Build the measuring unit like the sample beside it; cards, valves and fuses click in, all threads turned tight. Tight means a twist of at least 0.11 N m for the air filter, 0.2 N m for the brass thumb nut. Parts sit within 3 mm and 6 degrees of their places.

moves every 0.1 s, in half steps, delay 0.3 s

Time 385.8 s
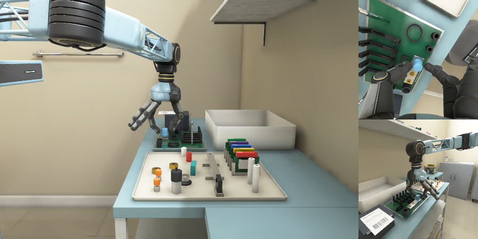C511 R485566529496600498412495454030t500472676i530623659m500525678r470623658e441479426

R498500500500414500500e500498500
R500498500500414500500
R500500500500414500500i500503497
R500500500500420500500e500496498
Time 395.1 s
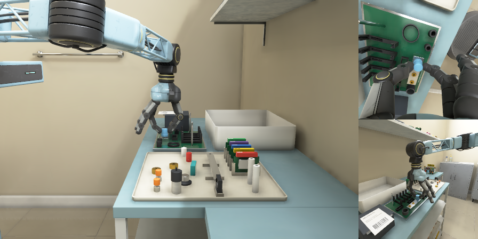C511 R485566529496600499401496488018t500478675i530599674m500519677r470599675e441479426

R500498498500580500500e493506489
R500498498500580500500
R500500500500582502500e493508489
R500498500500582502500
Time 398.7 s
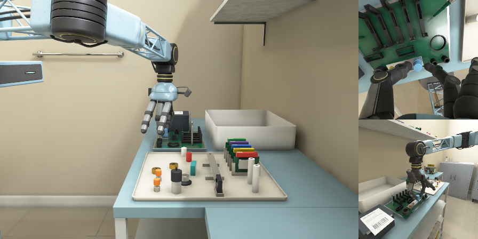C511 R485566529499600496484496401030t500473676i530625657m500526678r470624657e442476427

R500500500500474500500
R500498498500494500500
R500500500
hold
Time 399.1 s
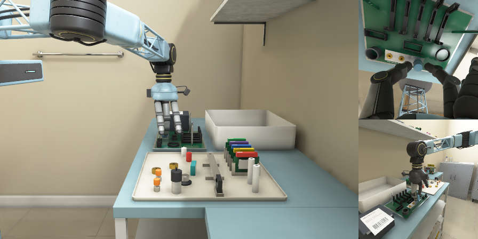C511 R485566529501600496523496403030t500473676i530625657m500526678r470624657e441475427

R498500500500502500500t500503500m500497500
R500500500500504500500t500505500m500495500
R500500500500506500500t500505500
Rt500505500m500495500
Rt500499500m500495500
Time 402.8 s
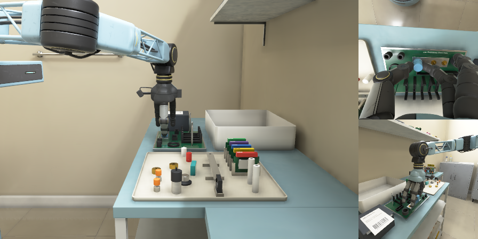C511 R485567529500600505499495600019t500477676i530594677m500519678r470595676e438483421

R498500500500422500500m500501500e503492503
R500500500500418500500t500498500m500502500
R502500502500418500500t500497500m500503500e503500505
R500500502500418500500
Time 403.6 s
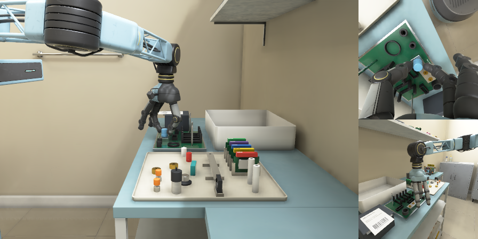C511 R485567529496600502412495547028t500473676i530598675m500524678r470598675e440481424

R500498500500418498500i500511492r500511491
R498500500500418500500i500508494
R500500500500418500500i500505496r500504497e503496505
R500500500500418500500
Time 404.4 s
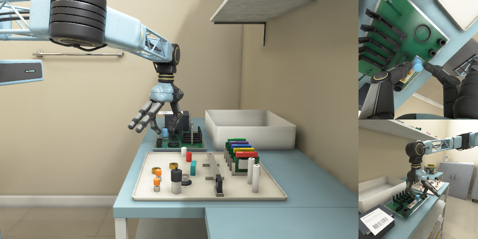C511 R485567529497600497427495432029t500473676i530624657m500525678r470625657e442478427

R500498500502414500500
R498500498500420500500e500496498
R500500500500430498500
R500500500500448498500
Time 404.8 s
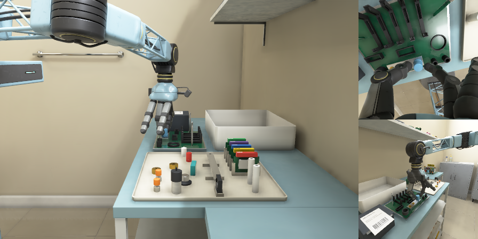C511 R485567529499600496475496403029t500473676i530624657m500525678r470625657e442477427

R500500500500474500500
hold
hold
hold
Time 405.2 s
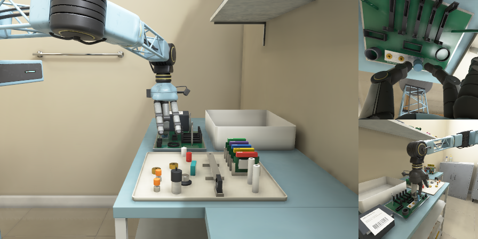C511 R485567529501600496521495402029t500473676i530624657m500525678r470625657e442475427

R500498498500504500500t500504500m500498500
R500500498500506500500t500505500m500496500
Rt500505500m500496500
R500500500500502500500t500502500m500496500
Rt500500499m500496501
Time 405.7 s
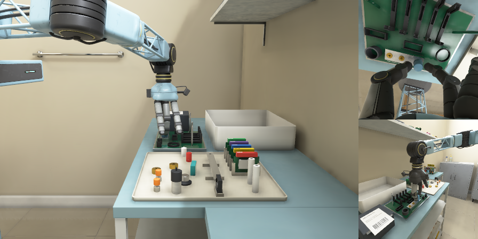C511 R485567529501600496520496402028t500473676i530624657m500525678r470625657e442475427

R500500500500504500500m500496500
R500500500500524500500t500504499i500499500m500497499e502510500
R500500500500546500500t500508498i500495504m500492497r500497503
R500500500500566500500t500511497i500493506m500487495r500493506
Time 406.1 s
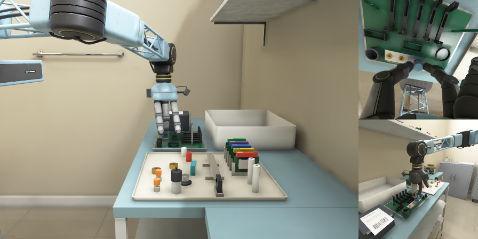C511 R485567529501600496518496402021t500476676i530624657m500521678r470625657e442475427

R500500500500580500500i500492506m500487495r500491508e500506502
R500500500500586500500t500511497i500492506m500486495r500492506e500512500
R500498500500586500500i500492506r500491506
R500498500500586500500i500492505r500494504
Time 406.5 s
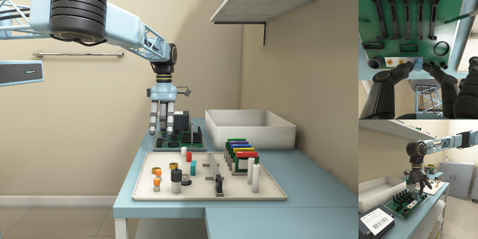C511 R484567529500600496487496401019t500477676i530620660m500519678r470622660e442476427

R500500498500586502500i500492505e497512495
R500500498500584502500i500492505m500486494r500502499
R500500498500582500500i500492505e497514497
R500500498498582500500i500492504
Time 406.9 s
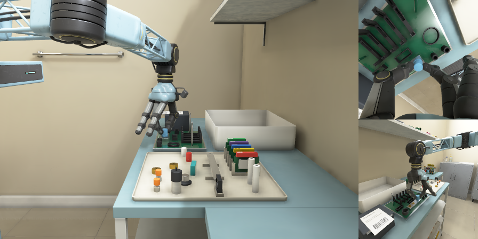C511 R485567529497600497425496434018t500478676i530609669m500519678r470605672e441478426

R500500498500582500500i500493503e497506495
R500500498500582500500e493512489
R500498498500582502500i500497502
R500500498500582502500
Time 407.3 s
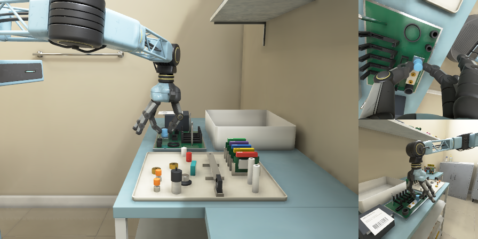C511 R485567529496600499402496483018t500478676i530600674m500519678r470607671e441480426

R498500498500582500500e493506489
R498498498500582500500
R498498498500580502500e494510491
R498500500500580502500
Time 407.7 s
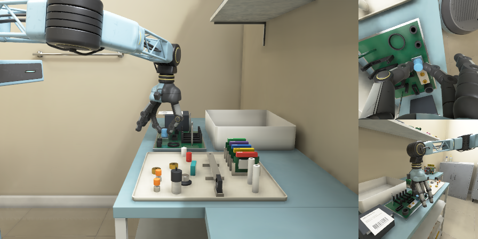C511 R485567529496600502410495543018t500478676i530596676m500519678r470607671e440481424

R498500500500580500500
R498498500500576500500e497508497
R498498500500568500500
R498498500500552502500
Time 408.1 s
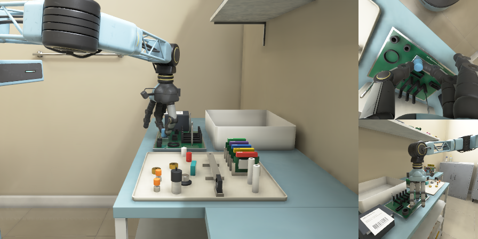C511 R485567529498600504458495591018t500478676i530595677m500520678r470607671e438482422

R498498500500528500500
hold
hold
R500498500502496500500t500508497m500487495
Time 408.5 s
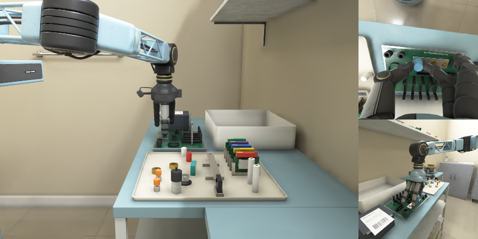C511 R485567529500600504499496600018t500478676i530595677m500520678r470607671e438484421

R500498500502492500500t500503499m500495498
R498498500500474500500t500499500m500501500
R498500500500454500500e503498505
R500500500500434500500t500499500
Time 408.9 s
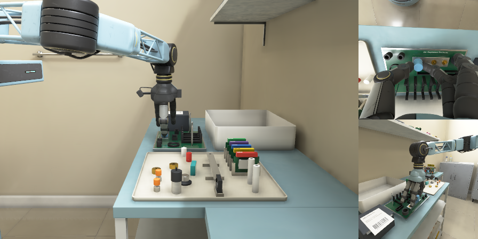C511 R485567529500600505502495600018t500478676i530595677m500520678r470607671e438483421

R500500500500424500500m500501500e503500505
R500500502500420500500t500498500m500502500
R500500502500418500500t500495500m500504500
R500500502500418500500e507496511
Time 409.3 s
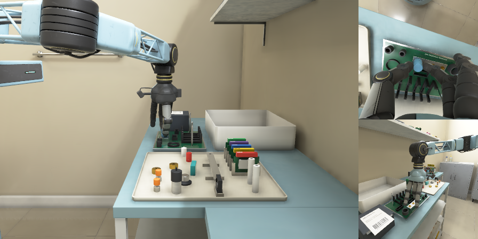C511 R485567529499600505470495595022t500476676i530595677m500521678r470607671e438483421

R500498502500418500500i500507496m500502500r500504497
R500500500500418498500t500499500i500517491r500507495
R500500500500418498500i500519489e503496505
R500500500500418500500i500515490r500512490
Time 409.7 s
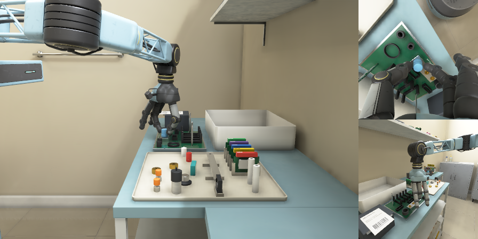C511 R485567529496600503417495555029t500472676i530595676m500525678r470608671e440481424

R500500500500418500500r500510492
R500500500500418500500i500506495r500507494e503494503
R498498500500416500500i500506495r500506495
R500500500500416500500i500506495e503496505
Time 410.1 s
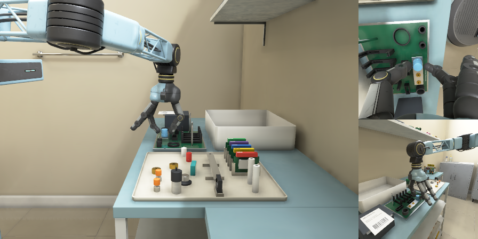C511 R485567529495600500400495504030t500472676i530613666m500525678r470613667e440480425

R500500500500414498500r500505496
R498500500500414498500i500505496r500505496e502490502
R498500500500414500500i500505496r500505496
R500498500500414500500i500505496r500504496e502494500
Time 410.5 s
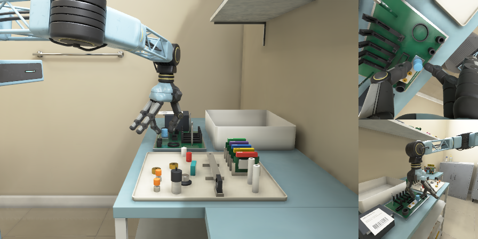C511 R485567529496600498417495445030t500472676i530616665m500525678r470618663e441479426

R500498500500414500500i500505495r500503497
R498500498500420500500i500504496
R500500498500430500500i500504496e499498494
R500500498500452500500i500503497
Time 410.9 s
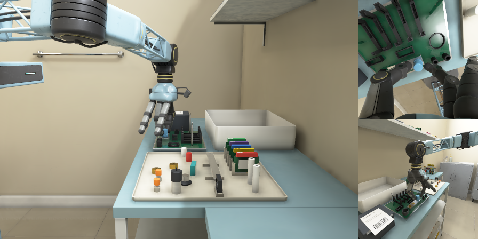C511 R485567529499600496467496406030t500472676i530620661m500525678r470622659e442477427

R500500500502478500500
hold
Ri500503497
Ri500503497
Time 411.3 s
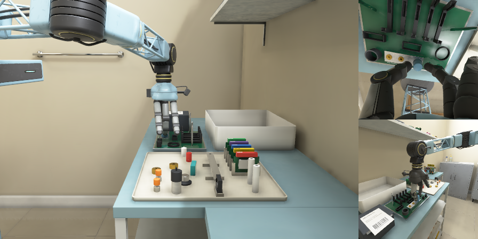C511 R484567529501600496519496402030t500472676i530620661m500525678r470624657e441476426

R500500500500502500500t500505500i500506495m500496500
R500500500498506500500t500506500i500507494m500495500
Rt500506500m500495500
R500500500500502500500t500506500m500495500
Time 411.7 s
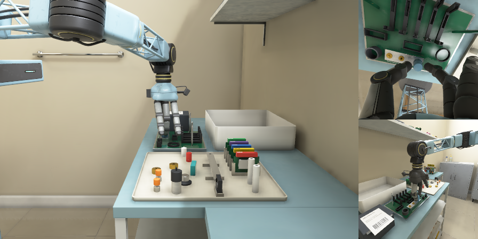C511 R485567529501600496520496402030t500472676i530618663m500525678r470624657e441476426

Rt500502499m500499499
Rt500505498i500499501m500493497r500498502
R500500500500514500500t500508496i500495504m500488495r500493506
R500500500500536500500t500511496i500491508m500485495r500493506
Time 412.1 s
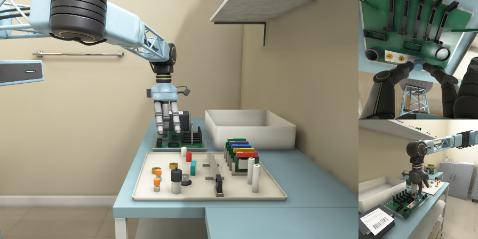C511 R485567529501600496517496402021t500477677i530624657m500521679r470624657e442475427

R500500500500556500500m500486495r500492506e500506500
R500498500500574500500i500492506r500492506
R500498500500584500500i500492506r500492506e500508500
R500500500500586500500i500492505r500492505
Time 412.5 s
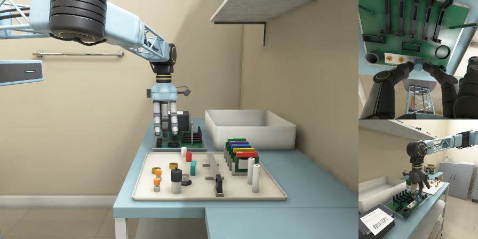C511 R485567529500600496499496400018t500478676i530618663m500519677r470618662e442476427

R500498500500586500500i500493505r500492505e500510500
R500500500500586502500i500495503r500492505
R500500498500584502500i500496502r500492505e497510495
R500498498500584500500i500499500e497512497
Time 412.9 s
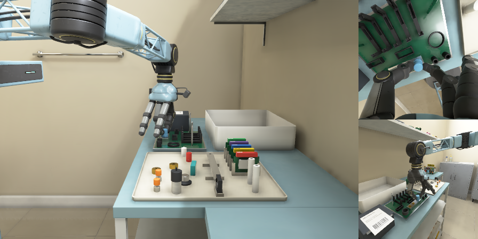C511 R485567529498600496448496415018t500478676i530610669m500519677r470610669e442477427

R500500498498582500500i500497501
R500500498500582500500i500495502
R500500498500582500500i500494503e493508489
R500500498500582500500i500494503
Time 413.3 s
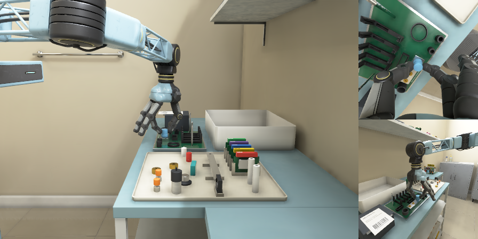C511 R485567529496600499405496470018t500478676i530604672m500519677r470600675e441480426

R500500498500582502500e497508495
R500498498500582500500e493512489
R500498498500582500500
R500500498500582500500
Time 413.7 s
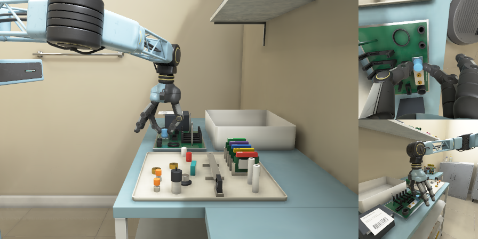C511 R485567529496600502405496530018t500478676i530597675m500519677r470599675e440481424

R498500500500580502500e497504495
R500498500500580502500e494512491
R500498498500578500500
R498500498500572500500
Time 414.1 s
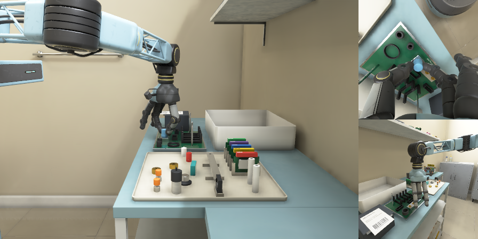C511 R485567529497600504434496575018t500478676i530596676m500519678r470599675e439482423

R498500500500564500500e497504495
R500500500500540500500
R500498500500516500500
hold
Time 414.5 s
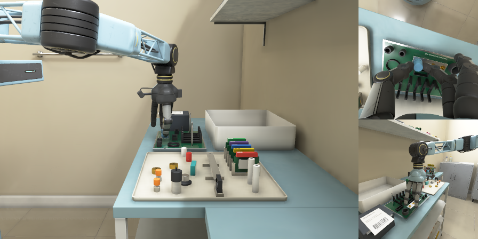C511 R485567529500600505491495600018t500478676i530596676m500520678r470599675e438484421

hold
hold
hold
R500500500500498500500t500506498i500499500m500492497
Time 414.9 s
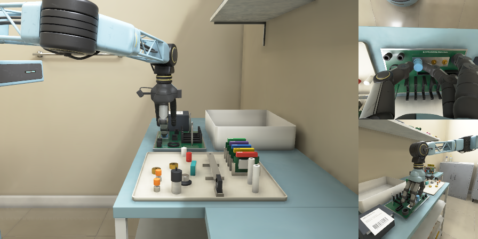C511 R485567529500600505504495600018t500478676i530596676m500519678r470599675e438484421

R500500500500492500500t500501500i500499500m500498500
R500498500500474500500t500499500i500501500m500501500
R500500500500454500500i500501500e503498505
R498500500500434500500t500499500m500501500
R498500500500424500500t500499500e503498505
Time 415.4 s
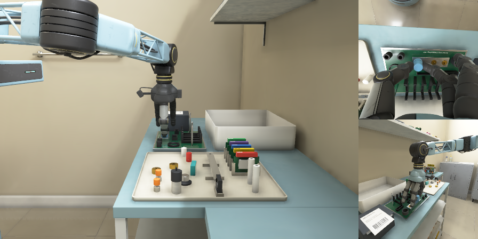C511 R485567529500600505499495600020t500477676i530595676m500520678r470599675e438484421

R500500502500420500500t500496500m500504500
R502500502500418500500t500496500e507498511
R500500502500418500500i500502499r500502499
R498500500500418500500i500515492r500513492
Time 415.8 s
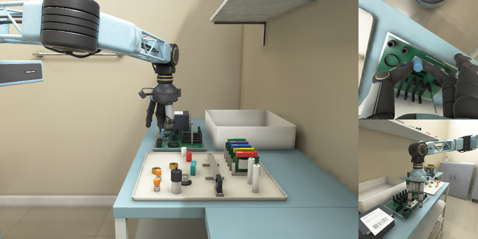C511 R485567529498600504451495587023t500476676i530596676m500522678r470599675e438483422

R500498500500418498500i500517490r500519488e503494505
R500498500500418498500i500516490r500518487
R500500500500418500500i500512491r500511491
R500500500500418500500i500511491r500507494e506494507
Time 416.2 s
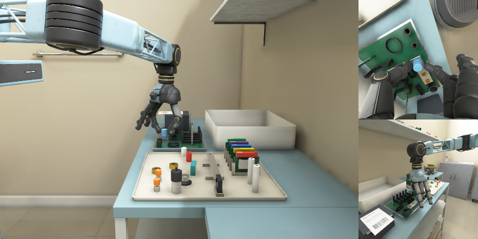C511 R485567529495600502410495543030t500472676i530605672m500525678r470607671e440481424

R500500500500418500500i500505496r500505496
R498500500500416500500i500505496
R500498500500416500500i500505496r500501499e501490506
R498500500500414500500i500503497
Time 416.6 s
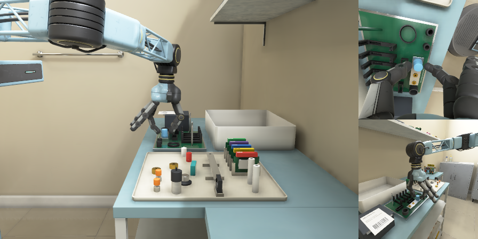C511 R485567529495600499403495475030t500472676i530619662m500525678r470623658e441480426

R500502500502414498500e500496500
R498502500502414500500r500501499
R500498498500414500500i500501499e500494500
R500496500500414498500
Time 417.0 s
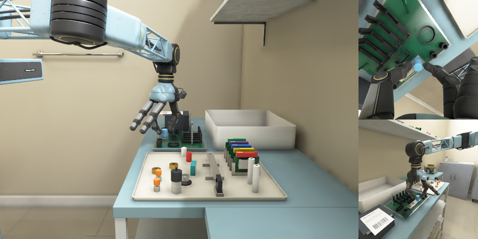C511 R485567529497600497438496422030t500472676i530624658m500525678r470624658e442478427

R498500500500420500500e500494500
R500500500500432500500
R500500500500452500500
R500498500500478500500
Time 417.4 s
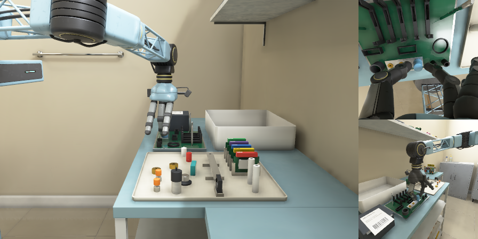C511 R485567529500600496489496401030t500472676i530624657m500525678r470624657e442476427

hold
hold
R500500498500504500500t500503500m500498500
R500500500500506500500t500506500m500495500
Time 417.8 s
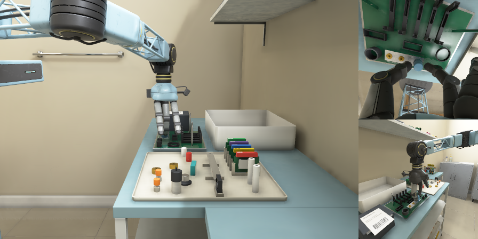C511 R484567529501600496519496402030t500472676i530624657m500525678r470624657e442475427

Rm500495500
R500500500t500506500m500495500
Rt500501500m500495500
R500500498500504498500t500503499m500496499
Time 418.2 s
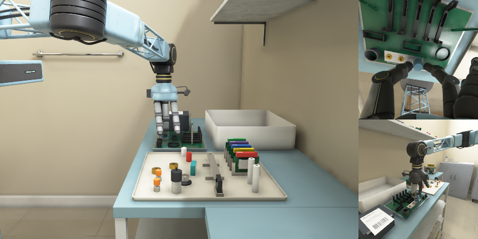C511 R485567529501600496516496401024t500475676i530624657m500522678r470624657e442475427

R500500500500524500500t500507497i500495504m500491496r500495504e500508498
R500500500500546500500t500511496i500493506m500487495r500493506
R500500500500566500500t500511496i500492506m500486495r500492506
R500500500500580500500t500511496i500492506m500486495r500492506e500508500
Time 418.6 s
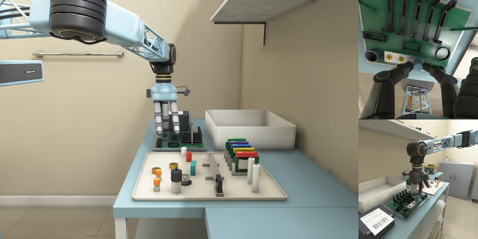C511 R484567529501600496508496400019t500477676i530623658m500520678r470623658e442476427

R500500500500586500500i500492506r500492506
R500500500500586500500i500492505r500492505e500512500
R500500500500586500500i500492505r500492505
R500498498500586502500i500492505r500492505e497512495
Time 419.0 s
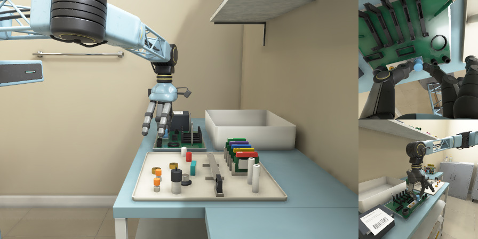C511 R485567529499600496462496408018t500478676i530615665m500519678r470615665e442477427

R500500498500584502500i500492505r500492505
R500500498500582500500i500492504r500492505e497512497
R500500498500582500500i500492504r500492504
R500500498500582500500
